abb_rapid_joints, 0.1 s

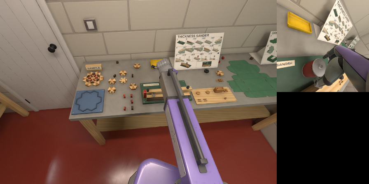R joints -23 86 154 -33 -67 49, 729 199 114, -6 -14 -99, 94 -35 -1, 42, tips 15 6 122, 15 89 122, 6 36 86, -8 31 78, -18 32 70. Torso joints 696. Base. Camera 27 197 828, 57 20 -80, 33 -94 0
MoveAbsJ [-23.3,86.5,153.7,-32.7,-66.8,49.0], vmax, fine, tool0;
g_MoveTo 42.0;
Set_thumb [14.8,5.6,121.8];
Set_index [15.5,89.0,122.3];
Set_middle [6.2,36.2,86.3];
Set_ring [-8.5,31.3,78.2];
Set_little [-17.9,31.9,70.1];
Set_torso [695.8];
Set_base [0.0,0.0,0.0];

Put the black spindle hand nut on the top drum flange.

MoveAbsJ [-23.4,87.8,153.4,-33.0,-68.1,48.3], vmax, fine, tool0;
Set_thumb [14.8,5.6,122.0];
Set_index [15.5,89.0,122.1];
Set_middle [6.1,36.3,86.5];
Set_ring [-8.5,31.2,77.6];
Set_little [-17.7,32.0,70.7];
Set_base [-0.1,-0.2,0.0];
